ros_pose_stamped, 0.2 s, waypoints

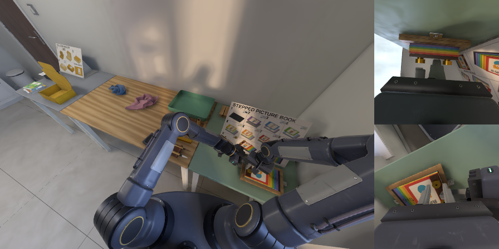R 321 -326 844, 0 0 -100, 61 79 0, 31. L 363 -331 820, -30 -83 -47, 94 -34 0, 0. Base. Head 4 50. Camera 50 3 1518, 64 5 -77, 7 -100 0
right_pose: {position: {x: 0.3206, y: -0.3260, z: 0.8443}, orientation: {x: 0.321, y: 0.947, z: -0.001, w: 0.001}}
right_gripper: {position: 0.0306}
left_pose: {position: {x: 0.3633, y: -0.3310, z: 0.8204}, orientation: {x: 0.703, y: 0.491, z: -0.421, w: 0.296}}
left_gripper: {position: 0.0000}
base: {forward: 0.0000, left: 0.0000, turn_left: 0.000}
head: {pan: 0.071, tilt: 0.872}

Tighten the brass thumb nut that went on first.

right_pose: {position: {x: 0.3204, y: -0.3260, z: 0.8324}, orientation: {x: 0.191, y: 0.982, z: -0.001, w: 0.001}}
left_pose: {position: {x: 0.3641, y: -0.3309, z: 0.8184}, orientation: {x: 0.703, y: 0.491, z: -0.421, w: 0.296}}
base: {forward: 0.0001, left: 0.0001, turn_left: -0.001}
